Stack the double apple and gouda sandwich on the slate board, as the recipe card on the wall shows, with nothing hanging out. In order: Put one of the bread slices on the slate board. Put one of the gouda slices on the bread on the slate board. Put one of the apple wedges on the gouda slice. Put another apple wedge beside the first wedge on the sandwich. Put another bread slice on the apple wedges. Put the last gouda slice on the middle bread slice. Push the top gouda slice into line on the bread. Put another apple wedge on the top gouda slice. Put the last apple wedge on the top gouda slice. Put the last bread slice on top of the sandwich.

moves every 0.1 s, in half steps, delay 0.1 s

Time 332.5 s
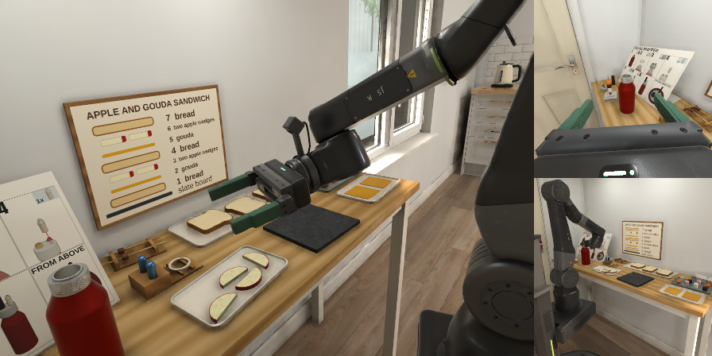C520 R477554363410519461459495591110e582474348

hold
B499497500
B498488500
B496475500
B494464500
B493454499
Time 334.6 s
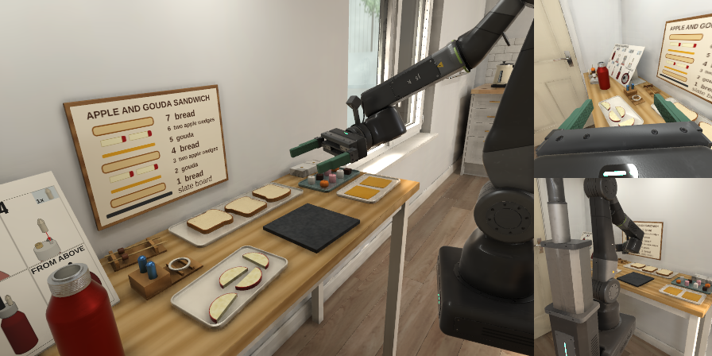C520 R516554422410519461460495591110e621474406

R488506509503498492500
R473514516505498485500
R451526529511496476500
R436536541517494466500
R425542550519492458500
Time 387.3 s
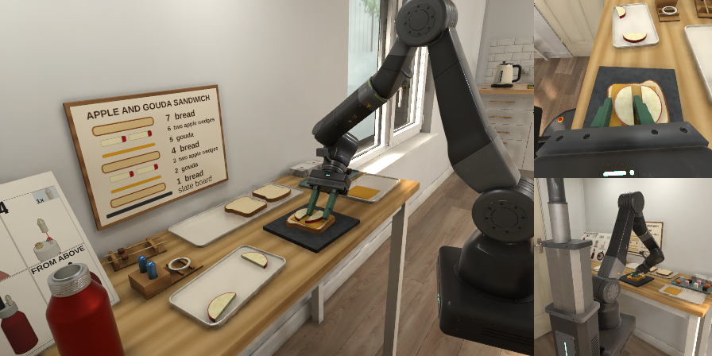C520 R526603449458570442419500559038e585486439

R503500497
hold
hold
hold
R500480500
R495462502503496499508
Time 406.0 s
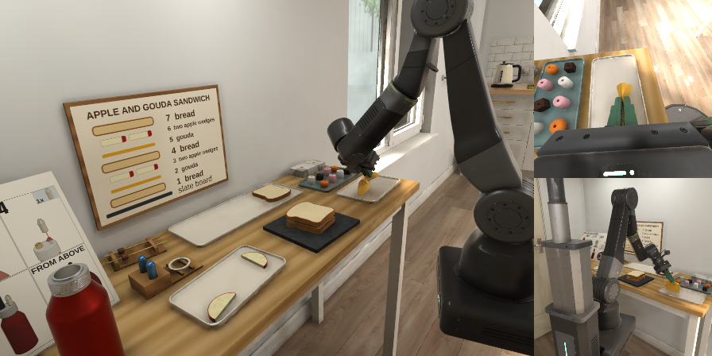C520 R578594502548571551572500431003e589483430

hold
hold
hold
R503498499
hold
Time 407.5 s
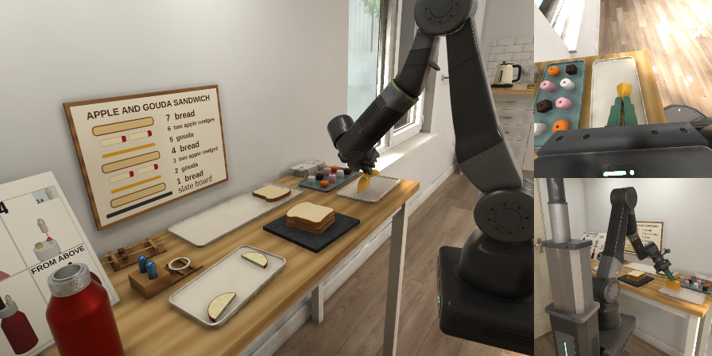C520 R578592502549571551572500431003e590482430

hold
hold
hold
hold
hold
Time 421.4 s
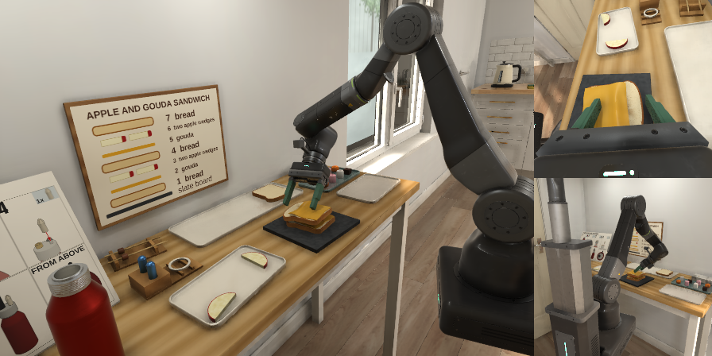C520 R515599457462570440422510561080e579490442

R501502496497500497500
R504500495499500497488
hold
R506498496498500499496
hold
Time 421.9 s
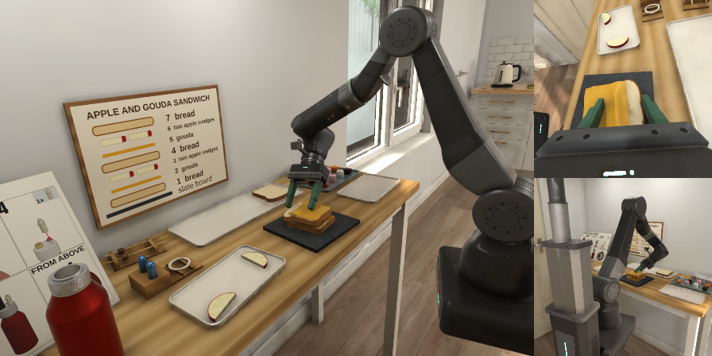C520 R515600457465570438422515561067e578491443

R506500496
hold
R503498497
R503498497
hold
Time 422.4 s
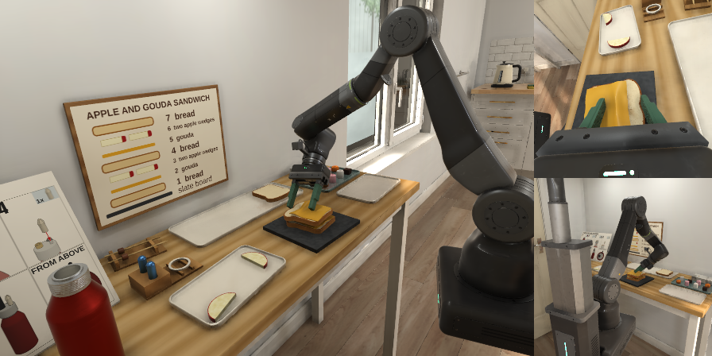C520 R516600456465570437422515561063e578491443

hold
hold
R500496500
R497492501
R498478499
R496466492500500500504
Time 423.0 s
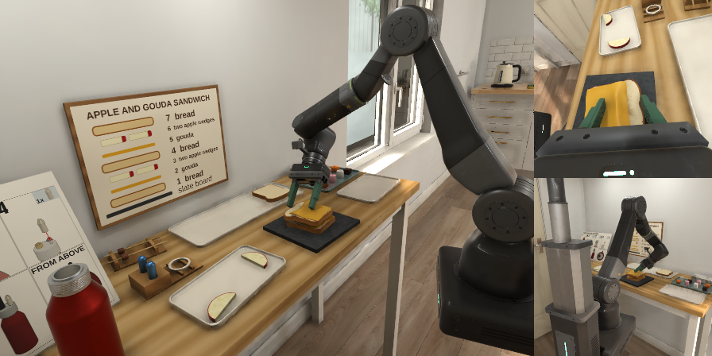C520 R516599456465570437422516561063e579491443

R479466465501502503500
R458474434502502505510
R443488411504502506500
R436500400506504506515
R433506397507506509500
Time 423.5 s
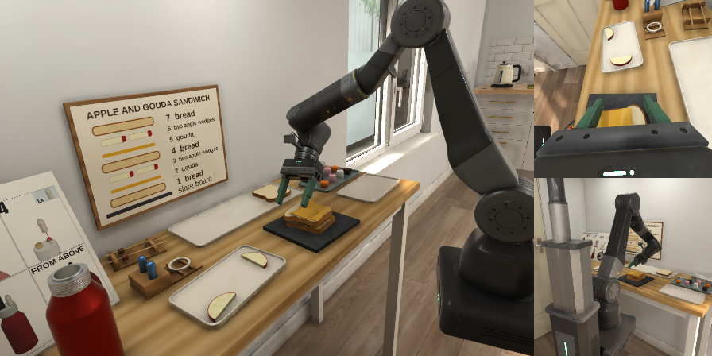C520 R509592447463570439422513562072e580487433

R434508400507506511505
R440512406506506508500
R446514415504506508503
R455516431504506506500
R466518447502506505500
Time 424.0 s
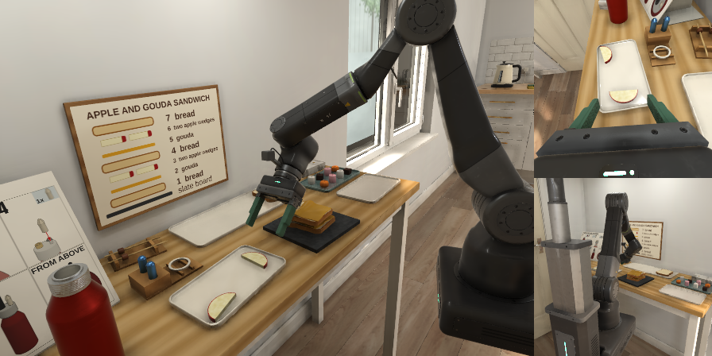C520 R489596417454570445425503566086e575486421

R481520470
R494520487501502503500
R501510498
hold
hold
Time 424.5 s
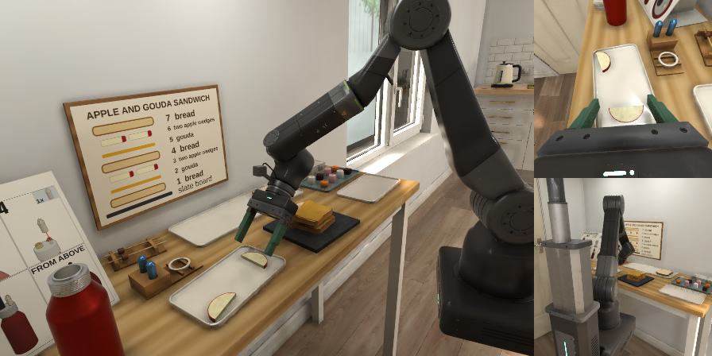C520 R484600410451570448427500568086e570488418

R502500501
R500502500
R496510499
R491520495
R493528495500498500500
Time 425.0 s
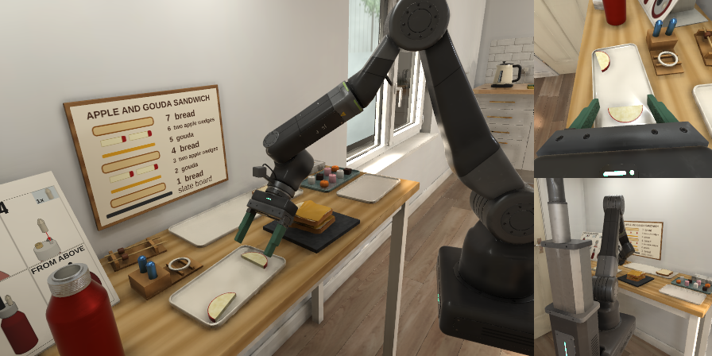C520 R483602410451570448427500569086e569489418

R496530499
R500524500
R502516501
R502508501
hold
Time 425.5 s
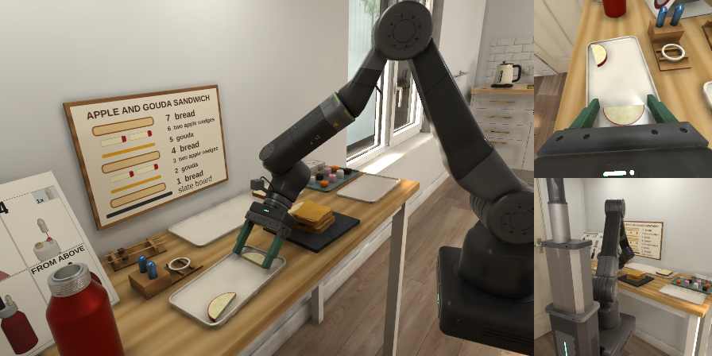C520 R482609409451570448427500568086e564493419

hold
R503498499500500500484
hold
hold
hold
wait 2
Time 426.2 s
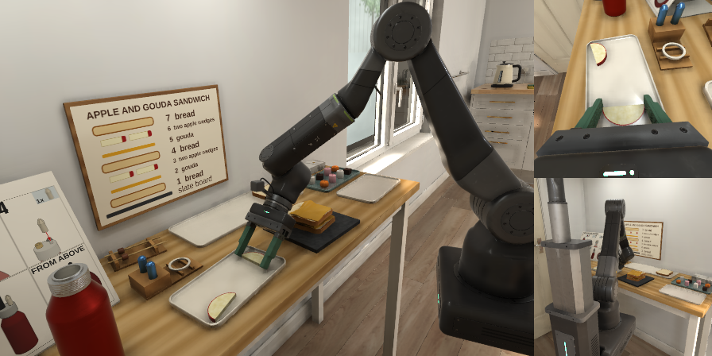C520 R482609409451570448427500568073e564493419

R502498501
R502496501500500500495
R502490501
R502482501
R502474501
R501468498
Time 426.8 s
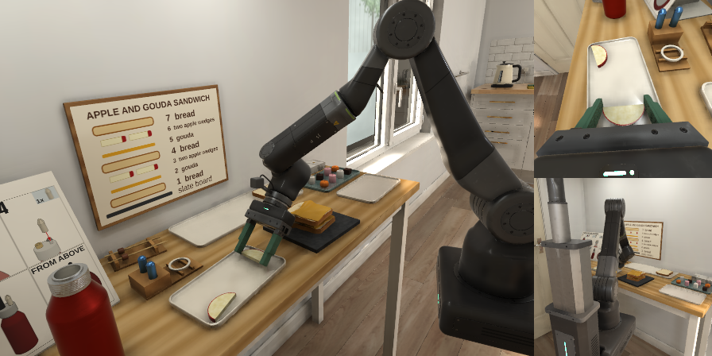C520 R482607409452570448427500568073e565492419

R501466498
R503472499
R502476501
R502484501
hold
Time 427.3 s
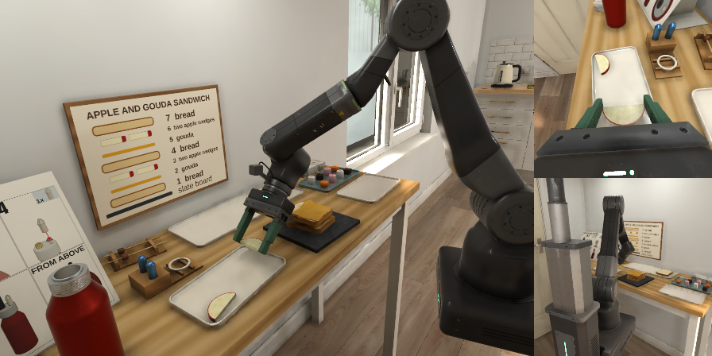C520 R482600409452570448427500568073e570489417

R503496499
hold
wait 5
R504498501
hold
hold
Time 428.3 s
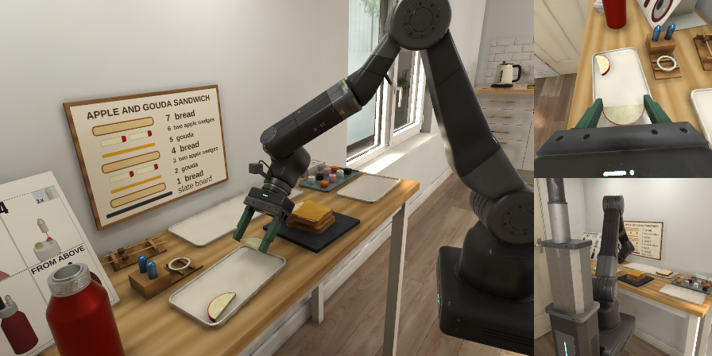C520 R482599409452570448427500568073e570488417

hold
R513496511500506500500
R525494526500514500500
R541488545500522500500
R557486561500528500500
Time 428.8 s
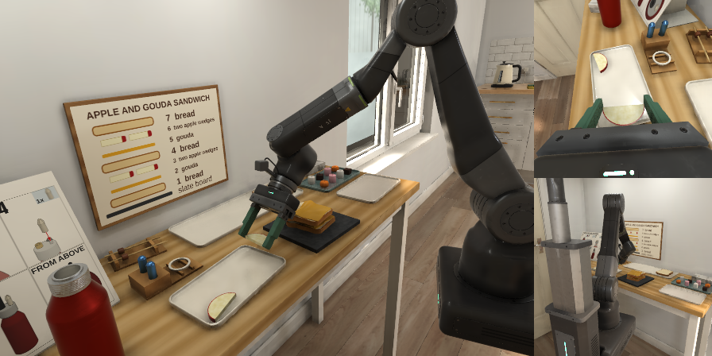C520 R486598413448570451432500573073e573487418

R570482578500538500500
R580480590500546500500
R583480594500548500500
R582482591503548499500
R575486582503546499500
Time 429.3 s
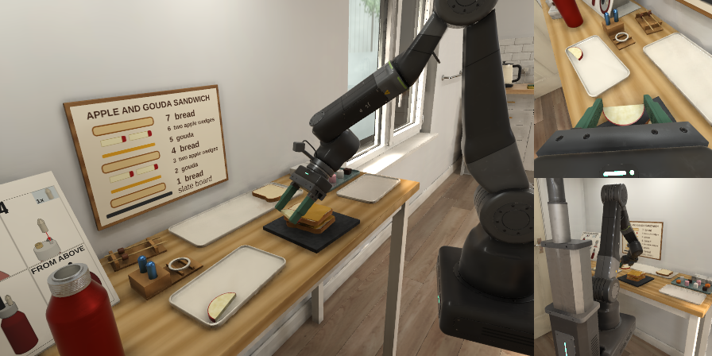C520 R506593436433570475466501594073e593479419

R567490573500542500500
R554496562500536500500
R543504547501530498500
R524516528501518498500
R509528510
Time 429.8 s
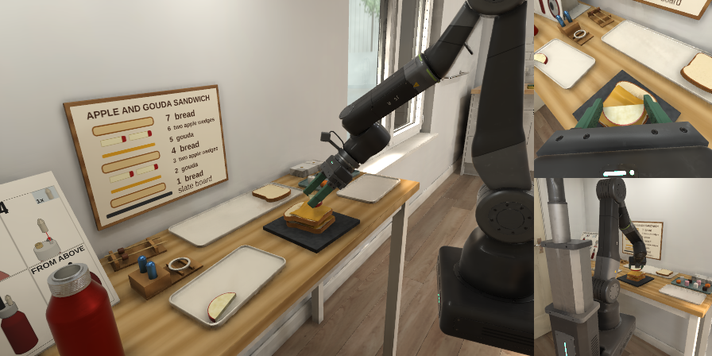C520 R521592453428570499499500600073e606476416

R501528503
R500518500
R501508498
R501502498
hold
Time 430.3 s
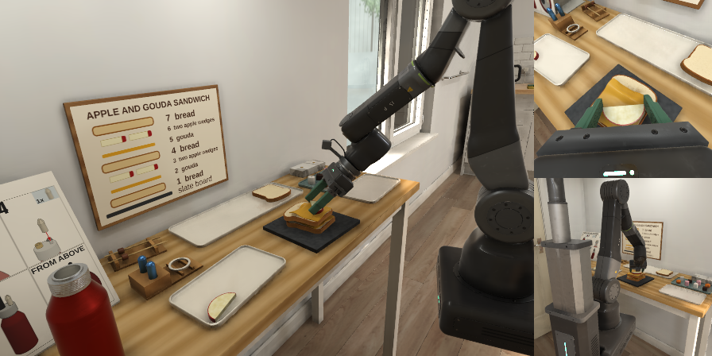C520 R522597454429570500500500600073e602477420

hold
hold
hold
R498500499
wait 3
R503500499500500500514
R501500498500500500509
hold
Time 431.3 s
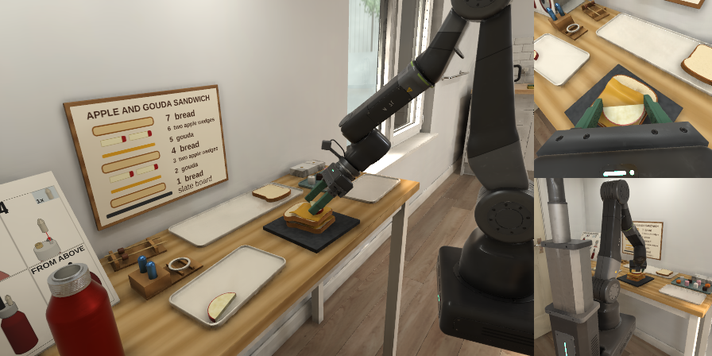C520 R522598454429570500500500600073e602477420

R500498500
hold
hold
hold
hold
R501482498
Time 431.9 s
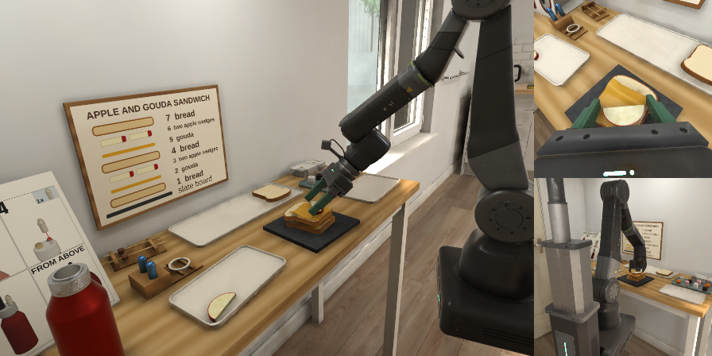C520 R521597454429570500500500600082e602477420

R498466493500498500496
R483464471502486501500
R463472444501474503490
R445486423499464502500
R436498407498456499494
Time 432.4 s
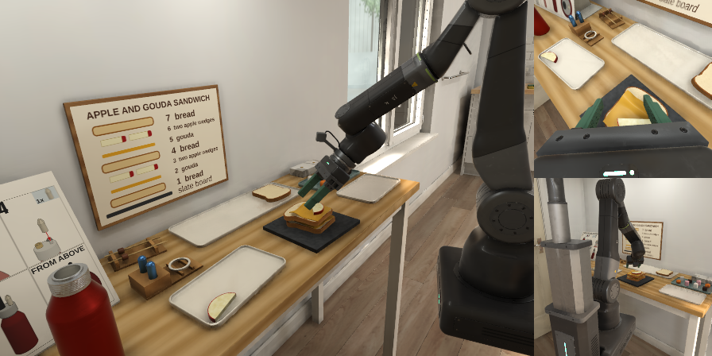C520 R516590445429569490486500599072e606476415

R431504397499452502500
R430508394499452502494
R430508394499454502500
R430508394497454501494
R430508394497456501500
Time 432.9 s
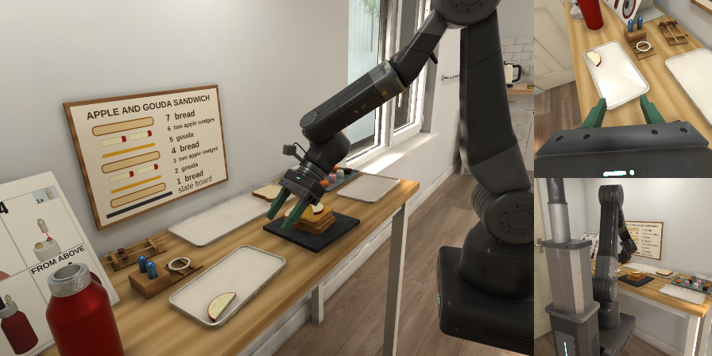C520 R498592420438569463449500586060e591480415

R431508397499458504495
R433508397497460503500
R435508402497462501495
R440510413499466502500
R449512422497472501500
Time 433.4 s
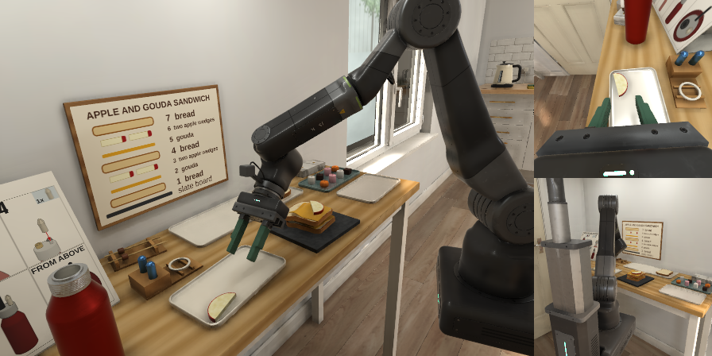C520 R477595389459568440418500557044e570488411

R461516437497478501500
R469518455499484502500
R483516475499492502500
R495516490499496502497
R501510498
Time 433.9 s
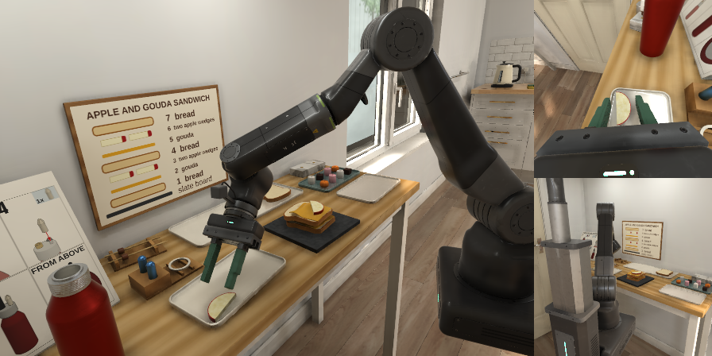C520 R468600376468568434410500543044e557496406

hold
hold
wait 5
R504496501
hold
hold
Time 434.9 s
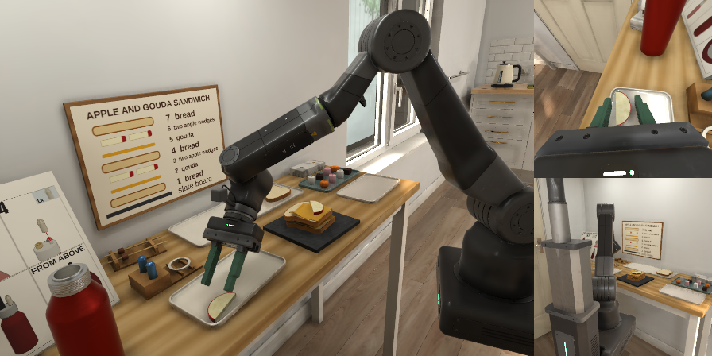C520 R468601376468567433410500543041e556497406

hold
R499510496
R497522490
R499528491
R501528496
R503524499
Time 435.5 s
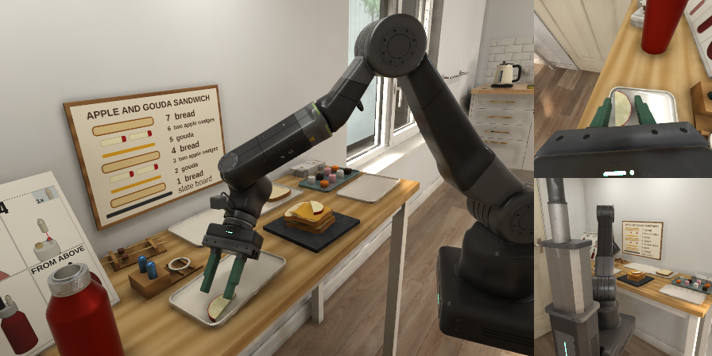C520 R467605375468567433410500543041e553499405

R502518501
hold
R502502501
hold
R502498501500500500487
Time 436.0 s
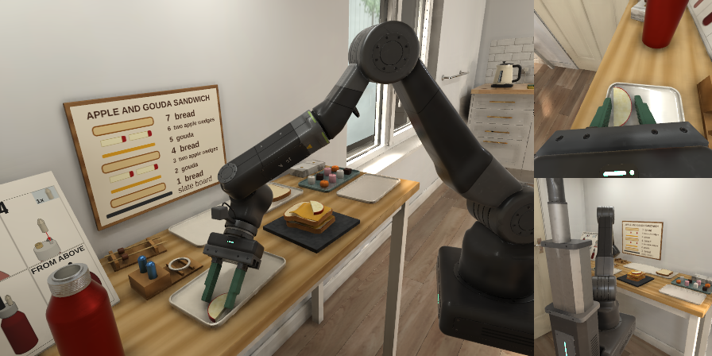C520 R467609375468567433410500543041e551501405

hold
hold
hold
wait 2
R502496501500500500495
R502492501
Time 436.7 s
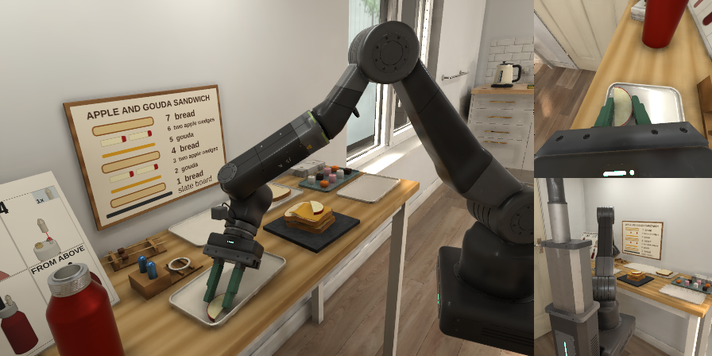C520 R467609375468568433410500543031e551501405

R504486501
R504478501
R502472501
R502466501
R502468501
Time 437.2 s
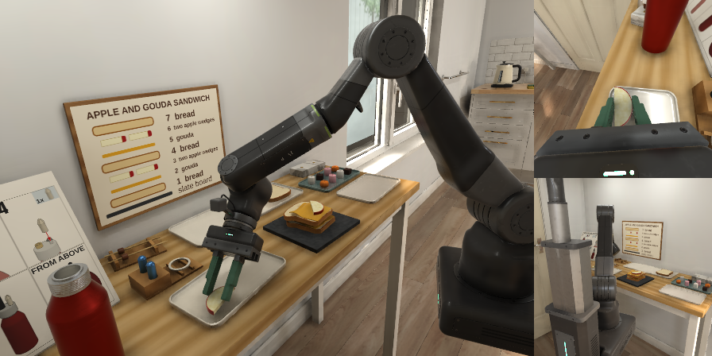C520 R467604375468568433410500543031e553499405

R502472501
R502480501
R502488501
R502494501
hold
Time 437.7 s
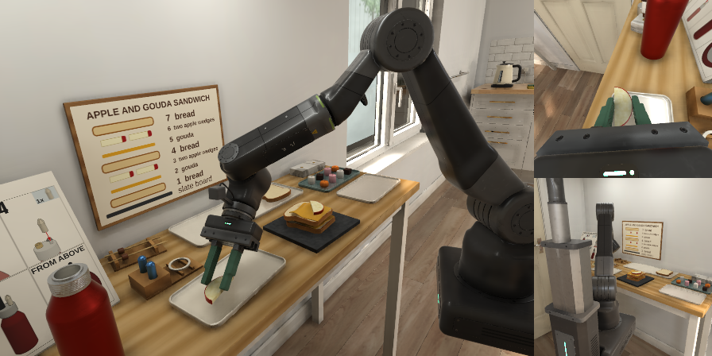C520 R467599375468568433410500543031e556497405

hold
hold
R512496515500498500500
R522494533500492500500
R537492556498488499500
R550490575498484499500
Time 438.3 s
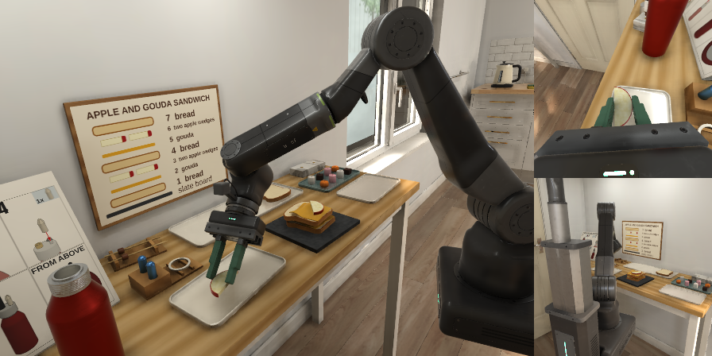C520 R470598380471568432408500539031e557496407

R560486594500480500500
R567486605500478500500
R572486609500478500500
R572486609500478500500
R572486609501478498500
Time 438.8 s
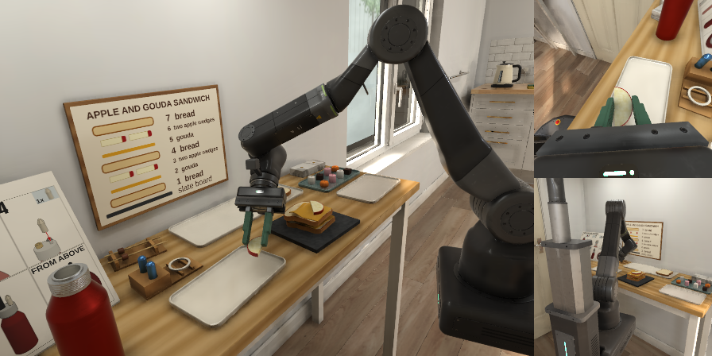C520 R488595407484567428402500521031e562494420

R571486610501480498500
R570486608500484500500
R567486605500486500500
R562490599501486498500
R557494590503486499500
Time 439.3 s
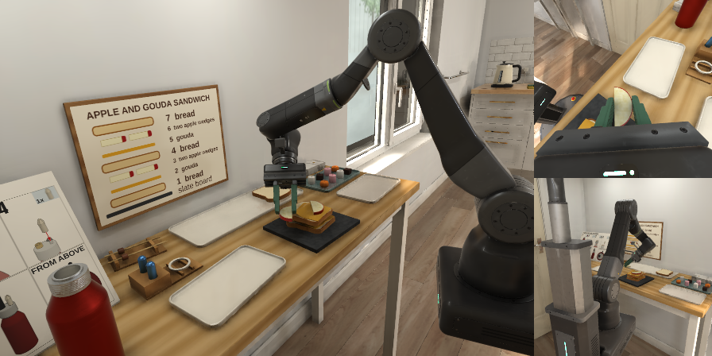C520 R506591436495567426400500506031e567494434

R550500575502490501500
R540506559500492500500
R524518534
R509528512
R502526501
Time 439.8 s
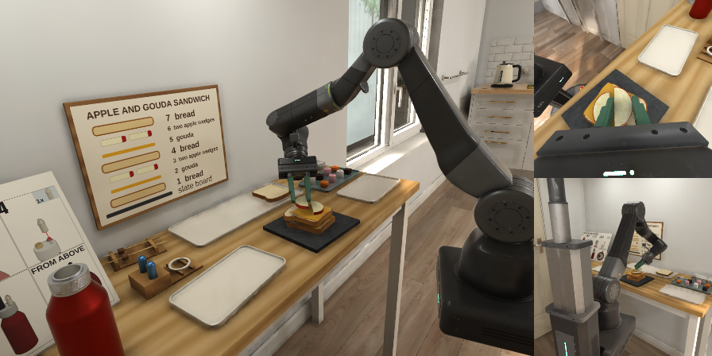C520 R517594453501567426400500499031e569496443

R503518499
R503508499
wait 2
R501500498
hold
R501500498
R499500496
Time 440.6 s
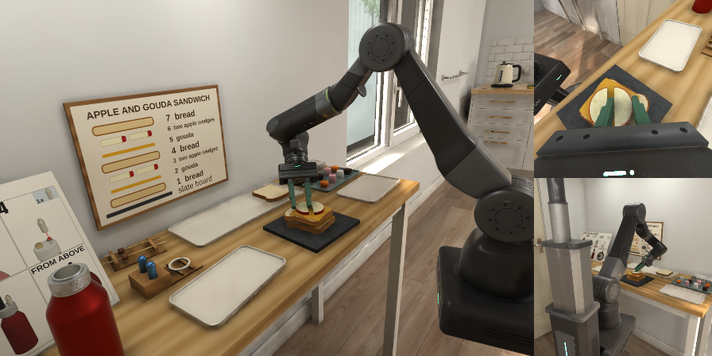C520 R517597453501567426400500499031e567498444

hold
hold
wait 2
R503498499500500500514
R503498499500500500507
hold
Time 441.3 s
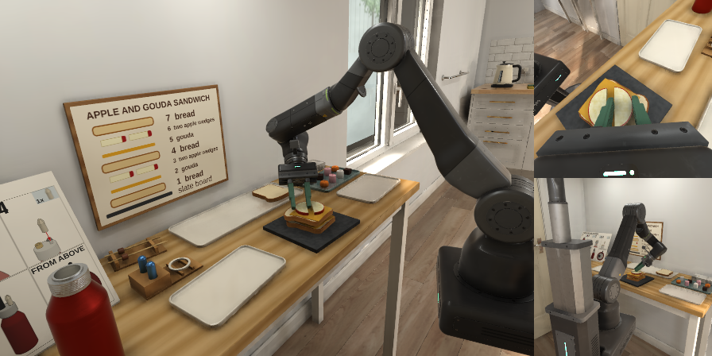C520 R516597452501567426400500499031e567498444

hold
hold
hold
R500500500
R498500499
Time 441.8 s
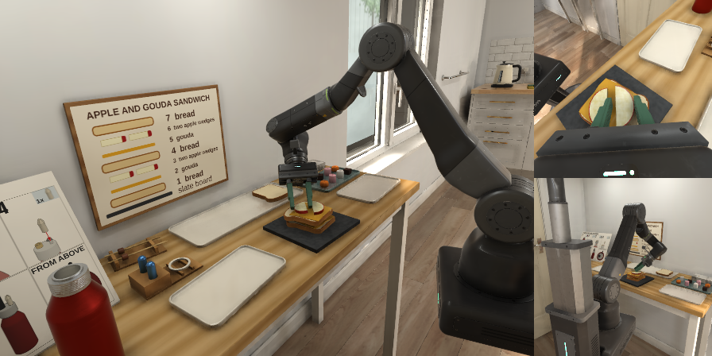C520 R516597452501567426400500499038e567498444

hold
hold
R501498498
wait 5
R503498499
hold
hold
R500480500
R498464506504498501509
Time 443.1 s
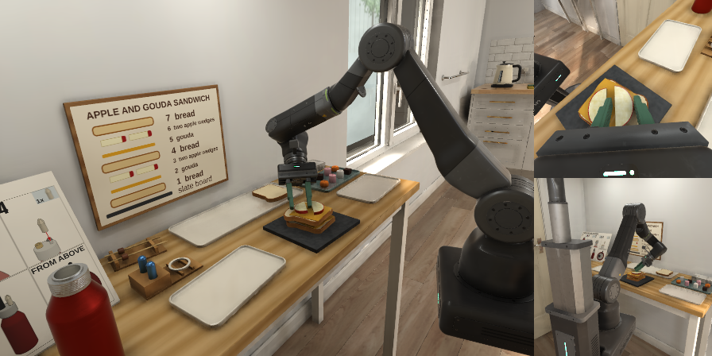C520 R516597452501567426400500499038e567498444

R491466531515490501500
R481476559523480500524
R470490583533470503500
R464500600540464508529
R462508612545460512500
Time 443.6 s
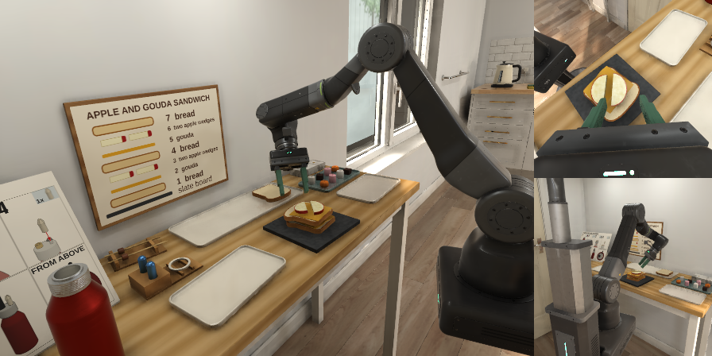C520 R512591465510579439401500484062e565499444

R461514616545458516514
R462514612542458519500
R466514607539460521510
R470516595534464518500
R474516580527468518506
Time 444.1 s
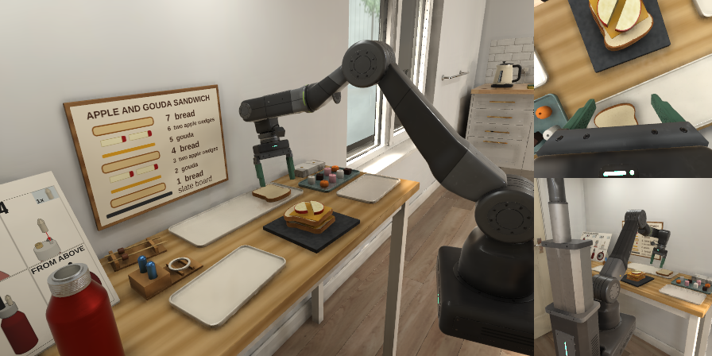C520 R501594496512597479415499448101e558506447

R479518565522474516500
R487520548516480514500
R492520529509488510500
R498518512505494504500
R499512502
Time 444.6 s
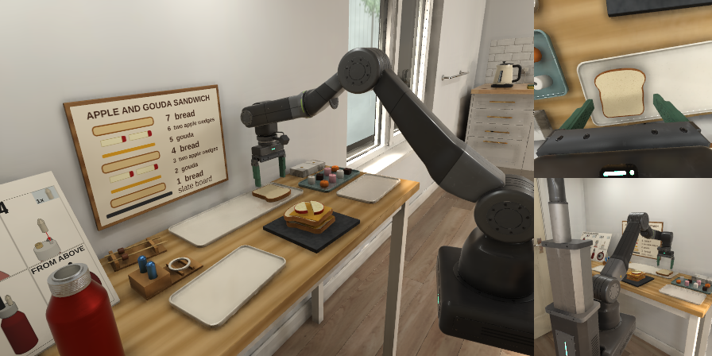C520 R496599512502600497428499431107e557510451

hold
hold
hold
R503512499
R503524499
R502530501
